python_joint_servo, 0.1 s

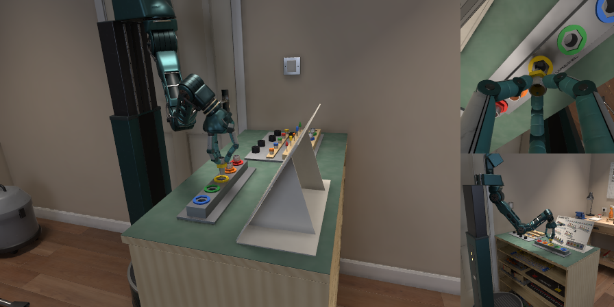R joints 45 31 98 37 -105 134, 454 -282 976, 1 0 -100, -94 -33 -1, 17, tips 0 -16 152, 15 9 151, -16 9 152. Torso joints 706. Base. Camera 905 -1141 1332, -41 85 -33, 91 42 -7
arm.servo_j([0.786, 0.549, 1.710, 0.653, -1.841, 2.335])
arm.gripper.move(0.017)
arm.move_thumb(0.000, -0.016, 0.152)
arm.move_index(0.015, 0.009, 0.151)
arm.move_middle(-0.016, 0.009, 0.152)
torso.move(0.706)
base.move(0.000, 0.000, 0.000)

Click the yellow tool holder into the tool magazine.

arm.servo_j([0.796, 0.551, 1.707, 0.650, -1.848, 2.323])
arm.gripper.move(0.016)
arm.move_thumb(0.000, 0.011, 0.135)
arm.move_index(-0.017, -0.009, 0.127)
arm.move_middle(0.016, -0.010, 0.127)
